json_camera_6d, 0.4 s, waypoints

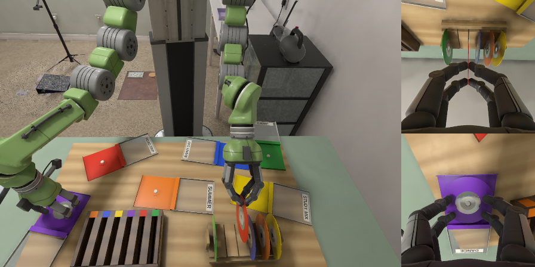R -425 223 624, -3 66 75, 98 16 -10, 54, tips 19 -36 146, 18 34 146, -18 34 146, -18 -34 146. L 103 161 519, 0 100 6, 100 -1 5, 0, tips 18 6 146, 18 -7 146, -18 -6 146, -18 7 146. Base. Camera 662, 4 -67 -75
{"right": {"position": [-0.425, 0.223, 0.624], "rotation": [0.183, -0.731, 0.658, 0.983, 0.158, -0.098], "gripper": 0.054, "thumb": [0.019, -0.036, 0.146], "index": [0.018, 0.034, 0.146], "middle": [-0.018, 0.034, 0.146], "ring": [-0.018, -0.034, 0.146]}, "left": {"position": [0.103, 0.161, 0.519], "rotation": [-0.050, -0.056, 0.997, 0.999, -0.006, 0.050], "gripper": 0.000, "thumb": [0.018, 0.006, 0.146], "index": [0.018, -0.007, 0.146], "middle": [-0.018, -0.006, 0.146], "ring": [-0.018, 0.007, 0.146]}, "base": [0.000, 0.000, 0.000]}

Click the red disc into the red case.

{"right": {"position": [-0.426, 0.228, 0.630], "rotation": [0.183, -0.731, 0.658, 0.983, 0.158, -0.098], "gripper": 0.058, "thumb": [0.019, -0.037, 0.147], "index": [0.018, 0.036, 0.146], "middle": [-0.018, 0.037, 0.147], "ring": [-0.018, -0.037, 0.146]}, "left": {"position": [0.090, 0.127, 0.515], "rotation": [-0.125, -0.003, 0.992, 0.992, 0.030, 0.125], "gripper": 0.000, "thumb": [0.018, -0.004, 0.141], "index": [0.018, 0.009, 0.138], "middle": [-0.018, 0.009, 0.139], "ring": [-0.018, -0.008, 0.139]}, "base": [0.000, 0.000, -0.001]}
